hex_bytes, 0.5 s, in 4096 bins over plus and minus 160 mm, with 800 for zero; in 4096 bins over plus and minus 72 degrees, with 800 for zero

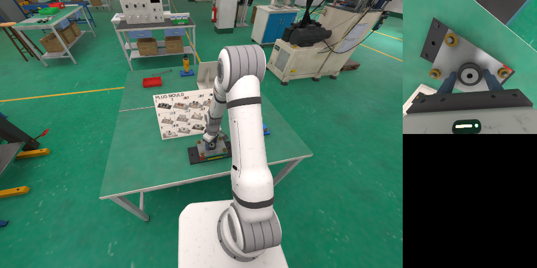R 61 715 521, 0 100 0, -66 0 -76, 66. Base. Camera 1601, 0 76 65, 100 0 0

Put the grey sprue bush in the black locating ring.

8207C370C8008008009A3800800800
